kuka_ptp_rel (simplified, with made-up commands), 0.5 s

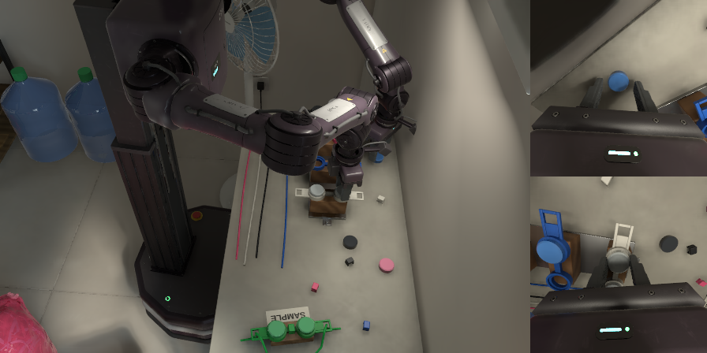R joints 94 24 -114 96 -68 1 140, 468 -89 85, 1 0 -100, 36 -93 0, 35. L joints 90 15 -123 68 -59 12 112, 562 119 32, 0 0 -100, -55 -83 0, 50. Torso joints 763. Base. Camera 425 -903 1057, -13 64 -76, 98 19 -1

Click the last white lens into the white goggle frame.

R: PTP_REL {A1 -0.93, A2 -0.52, A3 -0.36, A4 -1.19, A5 0.63, A6 -0.34, A7 -0.58}
R: GRIP(0.3)
L: PTP_REL {A1 -0.13, A2 -0.30, A3 -0.09, A4 -0.67, A5 -0.02, A6 0.36, A7 -0.27}
